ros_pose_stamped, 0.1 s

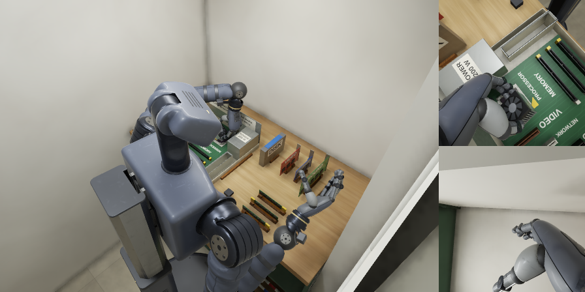R 421 -192 341, 44 58 68, 82 -56 -5, 96, tips 15 -12 123, 21 106 124, 4 106 125, -13 107 122, -28 104 102. L 450 362 89, -27 58 -77, 7 81 59, 48, tips 14 -16 124, 24 -80 125, 7 -76 126, -10 -43 56, -22 -42 51. Base. Camera -167 -498 1088, 40 57 -72, 81 -59 -2
right_pose: {position: {x: 0.4212, y: -0.1918, z: 0.3414}, orientation: {x: -0.362, y: -0.165, z: -0.807, w: 0.436}}
right_gripper: {position: 0.0960}
right_thumb: {thumb_x: 0.0150, thumb_y: -0.0121, thumb_z: 0.1231}
right_index: {index_x: 0.0211, index_y: 0.1057, index_z: 0.1242}
right_middle: {middle_x: 0.0040, middle_y: 0.1064, middle_z: 0.1253}
right_ring: {ring_x: -0.0125, ring_y: 0.1067, ring_z: 0.1216}
right_little: {little_x: -0.0281, little_y: 0.1044, little_z: 0.1022}
left_pose: {position: {x: 0.4503, y: 0.3617, z: 0.0894}, orientation: {x: 0.010, y: -0.940, z: -0.311, w: 0.139}}
left_gripper: {position: 0.0476}
left_thumb: {thumb_x: 0.0142, thumb_y: -0.0155, thumb_z: 0.1240}
left_index: {index_x: 0.0239, index_y: -0.0802, index_z: 0.1251}
left_middle: {middle_x: 0.0070, middle_y: -0.0761, middle_z: 0.1258}
left_ring: {ring_x: -0.0102, ring_y: -0.0427, ring_z: 0.0560}
left_little: {little_x: -0.0220, little_y: -0.0418, little_z: 0.0507}
base: {forward: 0.0000, left: 0.0000, turn_left: 0.000}

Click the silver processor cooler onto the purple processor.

right_pose: {position: {x: 0.4222, y: -0.1929, z: 0.3408}, orientation: {x: -0.362, y: -0.164, z: -0.807, w: 0.437}}
right_index: {index_x: 0.0211, index_y: 0.1056, index_z: 0.1243}
right_ring: {ring_x: -0.0126, ring_y: 0.1067, ring_z: 0.1216}
left_pose: {position: {x: 0.4521, y: 0.3572, z: 0.0843}, orientation: {x: 0.002, y: -0.940, z: -0.302, w: 0.161}}
left_gripper: {position: 0.0328}
left_thumb: {thumb_x: 0.0184, thumb_y: -0.0516, thumb_z: 0.1132}
left_index: {index_x: 0.0226, index_y: -0.0620, index_z: 0.1221}
left_middle: {middle_x: 0.0059, middle_y: -0.0580, middle_z: 0.1200}
left_ring: {ring_x: -0.0106, ring_y: -0.0421, ring_z: 0.0558}
left_little: {little_x: -0.0216, little_y: -0.0418, little_z: 0.0506}
